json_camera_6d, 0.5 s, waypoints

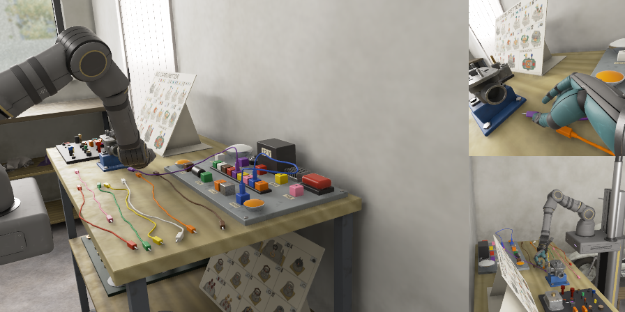R -298 21 1303, -59 36 73, 70 -23 68, 12, tips 13 22 105, 13 57 105, 6 37 62. Base. Camera 378, -6 -96 -26
{"arm": {"position": [-0.298, 0.021, 1.303], "rotation": [-0.410, -0.905, 0.113, 0.698, -0.232, 0.677], "gripper": 0.012, "thumb": [0.013, 0.022, 0.105], "index": [0.013, 0.057, 0.105], "middle": [0.006, 0.037, 0.062]}, "base": [0.000, 0.000, 0.000]}

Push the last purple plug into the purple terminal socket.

{"arm": {"position": [-0.314, 0.040, 1.328], "rotation": [-0.388, -0.911, 0.137, 0.742, -0.221, 0.632], "gripper": 0.012, "thumb": [0.013, 0.022, 0.105], "index": [0.013, 0.057, 0.105], "middle": [0.006, 0.037, 0.062]}, "base": [0.000, 0.000, 0.000]}
